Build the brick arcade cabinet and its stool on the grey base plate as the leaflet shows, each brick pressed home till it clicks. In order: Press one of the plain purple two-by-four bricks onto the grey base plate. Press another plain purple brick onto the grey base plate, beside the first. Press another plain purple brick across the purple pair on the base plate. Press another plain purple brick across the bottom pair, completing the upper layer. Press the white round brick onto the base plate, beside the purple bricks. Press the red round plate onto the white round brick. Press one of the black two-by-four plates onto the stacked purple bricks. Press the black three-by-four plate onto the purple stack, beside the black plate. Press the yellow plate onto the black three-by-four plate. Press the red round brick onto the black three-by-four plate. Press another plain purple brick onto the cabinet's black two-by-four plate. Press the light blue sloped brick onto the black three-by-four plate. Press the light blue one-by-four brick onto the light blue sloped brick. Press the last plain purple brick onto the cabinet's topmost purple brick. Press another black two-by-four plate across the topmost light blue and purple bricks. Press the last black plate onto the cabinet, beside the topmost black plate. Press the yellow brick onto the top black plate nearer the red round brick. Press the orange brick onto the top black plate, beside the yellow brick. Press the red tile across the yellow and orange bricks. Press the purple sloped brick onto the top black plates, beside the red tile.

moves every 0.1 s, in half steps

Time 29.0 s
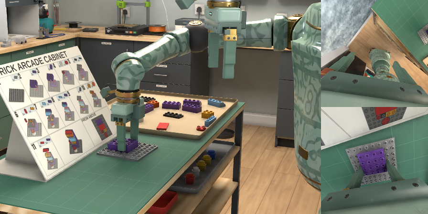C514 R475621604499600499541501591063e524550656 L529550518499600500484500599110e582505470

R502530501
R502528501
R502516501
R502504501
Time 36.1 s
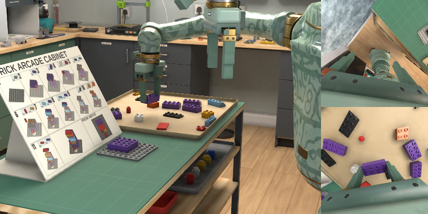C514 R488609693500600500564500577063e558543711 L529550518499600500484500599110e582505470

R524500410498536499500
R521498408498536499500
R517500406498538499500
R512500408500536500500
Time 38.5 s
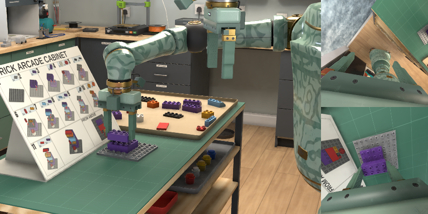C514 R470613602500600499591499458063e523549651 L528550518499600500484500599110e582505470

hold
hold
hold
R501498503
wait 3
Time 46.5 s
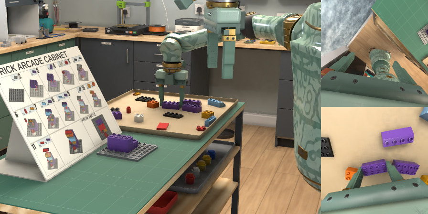C514 R506622723500600499597500475063e576548720 L528550518499600500484500599110e582505470

R500490500500500500490
R500478500
R502462501
R502454501
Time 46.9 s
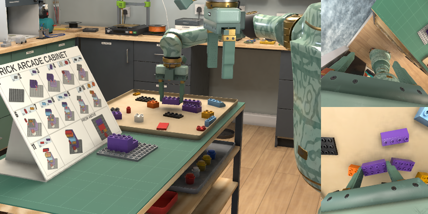C514 R506616723499600499597500475063e577547720 L528550518499600500484500599110e582505470

R502466501
hold
hold
hold
hold
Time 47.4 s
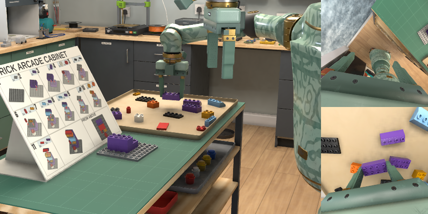C514 R506613723500600499597500475063e578546720 L528550518499600500484500599110e582505470

R502490489
R501482478
R502478457
R503480435500502500500
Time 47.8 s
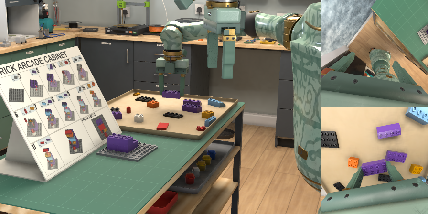C514 R507610716499600499597500475063e579546720 L529550518499600500484500599110e582505470

R503486414500504500500
R503490398498504499500
R503492391498504499500
R499494389498504499500
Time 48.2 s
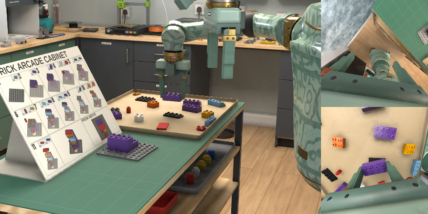C514 R507608695499600499596500472063e576546720 L528550518499600500484500599110e582505470

R492494389498504499500
R489494390498506499500e444496477
R484494392
R479492393500504500500
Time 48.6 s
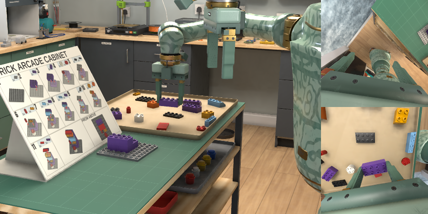C514 R504607671500600499595500469063e565546715 L528550518499600500484500599110e582505470

R473494394500504500500
R468494396500504500500
R462494397497506501500
R458494400
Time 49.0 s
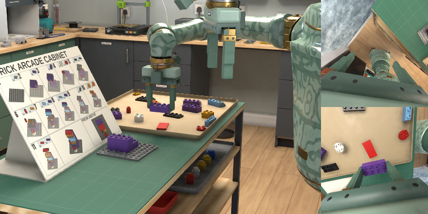C514 R496606649501600499594499465063e548546703 L528550518499600500484500599110e582505470

R453494401499504502500
R449494404499504502500
R446496405499504502500
R444498408499504502500
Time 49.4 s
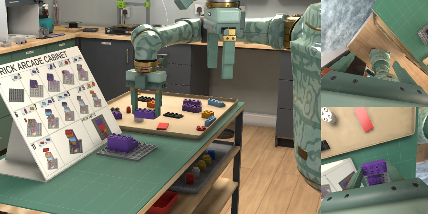C514 R485605628501600499592499462063e534547686 L528550518499600500484500599110e582505470

R445500415501504503500
R451502425501504503500
R461508440499504502500
R469512454
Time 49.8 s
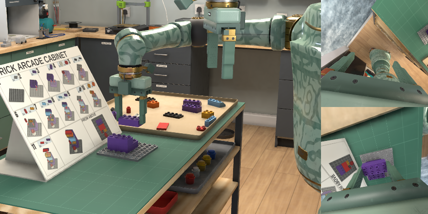C514 R476606613501600499591499459063e526548668 L528550518499600500484500599110e582505470

R479514472
R487514486
R493508496
R498502499
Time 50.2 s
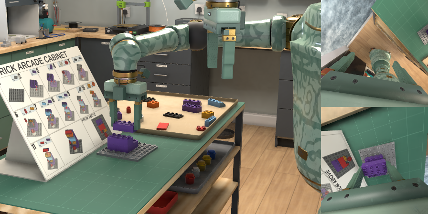C514 R473608610500600498591499459063e524549662 L528550518499600500484500599110e582505470

hold
hold
R501504503
R502510504
R502516501
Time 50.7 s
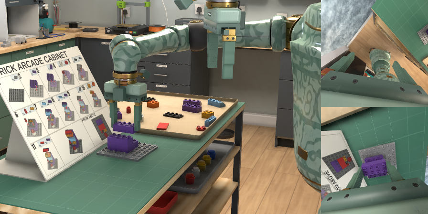C514 R473610610500600498591499459063e524550662 L528550518499600500484500599110e582505470

R502518501
R501518498
R501518498
R501514498
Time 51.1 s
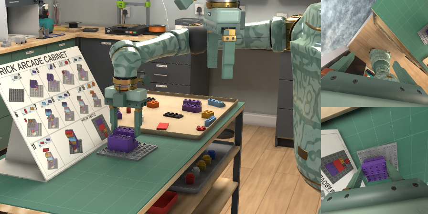C514 R473614610500600498591499459063e525552662 L528550518499600500484500599110e582505470

R500508500
R500504500
R500504500
hold
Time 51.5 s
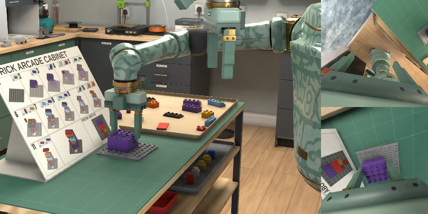C514 R473615610500600498591499459063e525553661 L529550518499600500484500599110e582505470

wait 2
R502510501
R502518501502500501500
R502526501
R502534501
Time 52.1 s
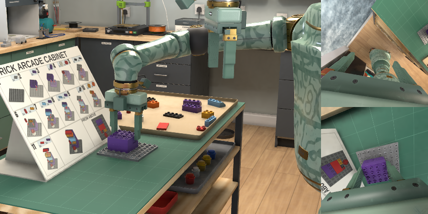C514 R473616610499600499591501459063e525554661 L529550518499600500484500599110e582505470

R502530501
R502528501
R502516501
R502504501
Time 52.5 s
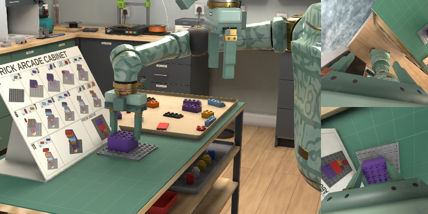C514 R473616610499600499591500459063e525554661 L529550518499600500484500599110e582505470

R502500501
hold
hold
hold
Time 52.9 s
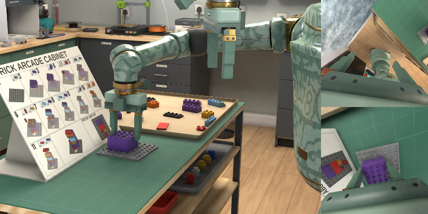C514 R473616610499600499591500459063e525554661 L529550518499600500484500599110e583505470

R502500501500500500510
R502500501500500500508
hold
hold
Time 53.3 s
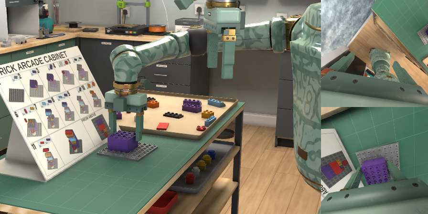C514 R473616610499600499591500459071e525554662 L528550518499600500484500599110e583505470

R500496500
R500486500
R502472501
R510460510
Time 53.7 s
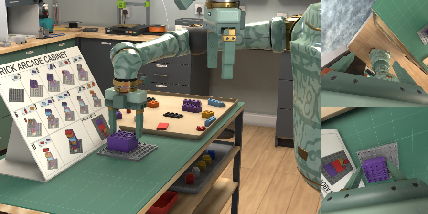C514 R473613610499600499591500459071e525552662 L528550518499600500484500599110e583505470

R522456526500498500500
R540464551501494498500
R555480573501492498475e529478586
R560490588501490498500
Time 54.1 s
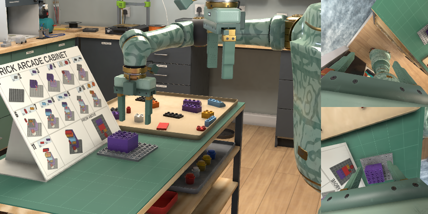C514 R481606620499600499593501462059e528547675 L528550518499600500484500599110e582505470

R560498592499490497500
R551502596499490497500
R537506600501490498500
R518508605501492498500
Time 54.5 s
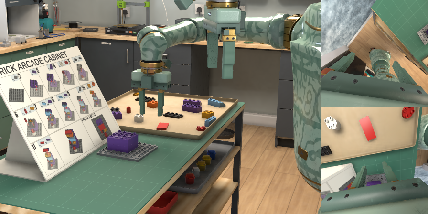C514 R491606640499600499595500469046e540546694 L529550518499600500484500599110e583505470

R503510608501492498500
R484512604501490498500
R471510599501490498500
R462510589502492501500
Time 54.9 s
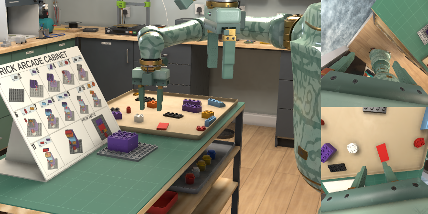C514 R488609662501600499597499476046e548547703 L529550518499600500484500599110e583505470

R460512578502492501500
R465516561502494501500
R471520546502496501500
R481520528
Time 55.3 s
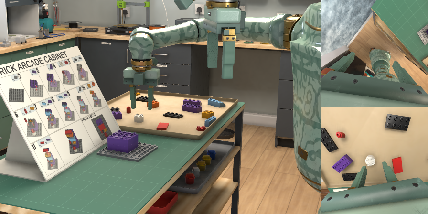C514 R481612676500600499598500480046e547548703 L528550518499600500484500599110e583505470

R489516515
hold
R499502502
hold
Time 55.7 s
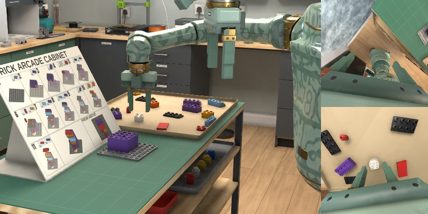C514 R479614678500600500598500481046e547549702 L528550518499600500484500599110e582505470

hold
R499506497
R499514497499500502500
R499522497
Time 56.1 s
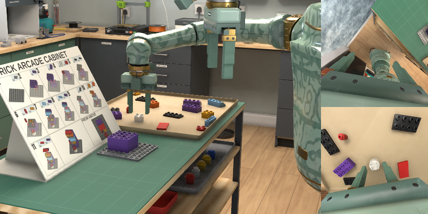C514 R479617678499600500598500481046e547549702 L528550518499600500484500599110e582505470

R500524500
R501520498
R501514498
R500508500
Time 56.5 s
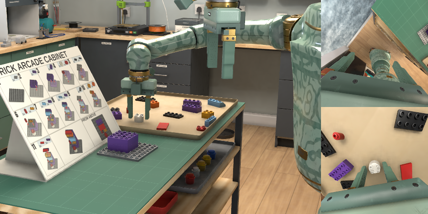C514 R479621677499600500598501481046e546551701 L528550518499600500484500599110e582505470

R502506501
hold
hold
R500498500500500500460
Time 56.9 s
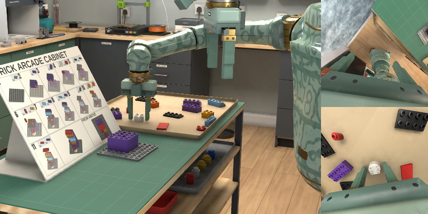C514 R479621678499600500598501481046e546552701 L528550518499600500484500599110e582505470

R500498500500500500460
R500498500500500500460
hold
hold
R503490499
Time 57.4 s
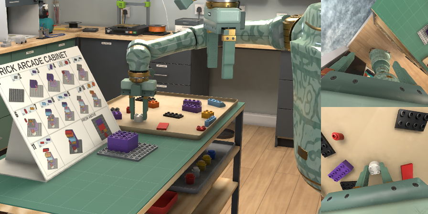C514 R479621678499600500598500481030e546552701 L528550518499600500484500599110e582505470

R503478499
R502462501
R500452500
R500466500
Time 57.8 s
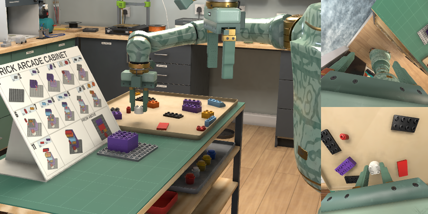C514 R479613677499600499598501480030e547549702 L529550518499600500484500599110e582505470

hold
hold
hold
R506490494500498500500
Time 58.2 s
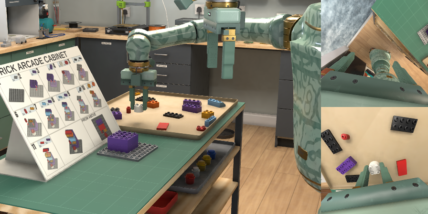C514 R479613677500600499598500481030e547548702 L528550518499600500484500599110e582505470

R512482486500494500500
R519478474500488500500
R526480462498480499500
R534484448498472499500e506486506
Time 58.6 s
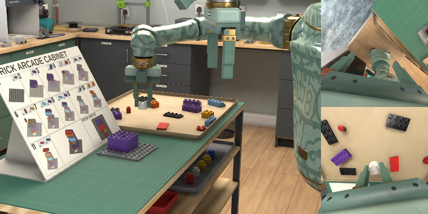C514 R483609671499600499600501492030e548547703 L528550518499600500484500599110e582505470

R539486440500466500500
R540488435500464500500
R538492434498464499500
R534492432498464499500
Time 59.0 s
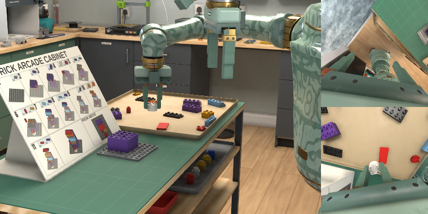C514 R491607657499600499598501518030e548545703 L529550518499600500484500599110e582505470

R531492430500466500500
R526492427500466500500
R519492428500464500500
R512492426500464500500
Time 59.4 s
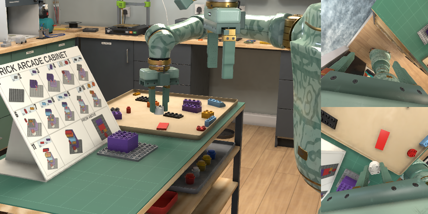C514 R496605642499600500590501544030e543544698 L529550518499600500484500599110e582505470

R506494425500464500500
R499494426498466499500
R495496425498466499500
R489498427500464500500
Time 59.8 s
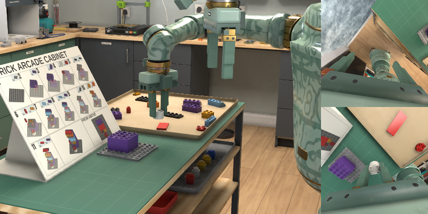C514 R495604625500600499576500565030e535543688 L528550518499600500484500599110e582505470

R485498427499464502500
R479498428499464502500
R475500430499466502500
R475504435499468502500
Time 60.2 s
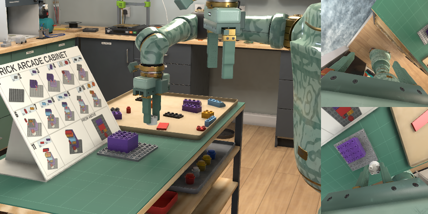C514 R491604610500600499556501583030e528542674 L528550518499600500484500599110e582505470

R477506443500472500500
R480510454502476501500
R483512465501482503500
R490514478499488502500
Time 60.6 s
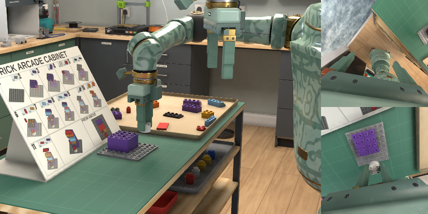C514 R486607601500600500542500591030e524543663 L528550518499600500484500599110e582505470

R495514488
R499508495
hold
hold
hold
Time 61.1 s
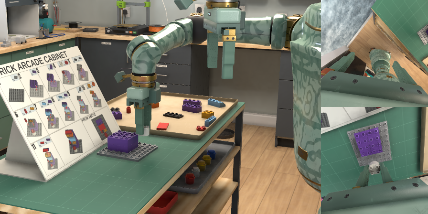C514 R486608600500600500541500591030e524544661 L528550518499600500484500599110e582505470

R502506501
R503512499500498500500
R501524498
R500534500
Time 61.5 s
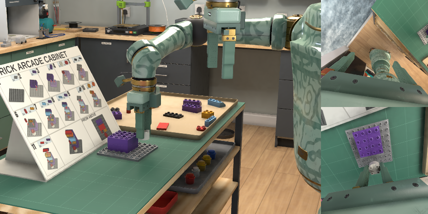C514 R486612600500600500540500592030e524546661 L529550518499600500484500599110e582505470

R502542501
R502540501
R500526500
R501512498
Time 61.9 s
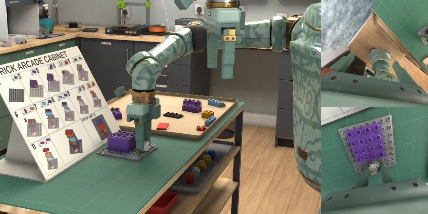C514 R486620600500600500540500592030e524551660 L528550518499600500484500599110e582505470

R501506498
R502506501
hold
R502502501
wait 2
R502508501
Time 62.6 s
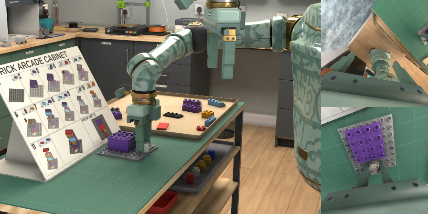C514 R486620600499600500540501592030e524551660 L529550518499600500484500599110e582505470

R502514501501500498500
R502518501
R502520501
hold
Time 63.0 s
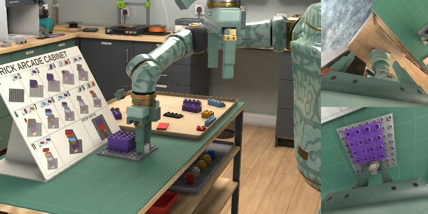C514 R486621600500600500540500591030e524552659 L529550518499600500484500599110e582505470

hold
R502510501
R502504501
R502502501
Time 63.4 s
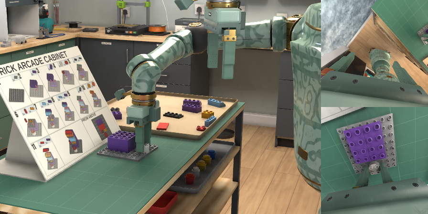C514 R486621600500600500540500591030e524552660 L529551518499600500484500599110e582505470

hold
hold
R502502501500500500510
R502502501500500500508
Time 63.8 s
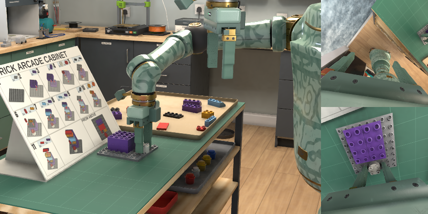C514 R486621600500600500541500591040e524552660 L528550518499600500484500599110e583505470

hold
hold
R502490501
R500478500
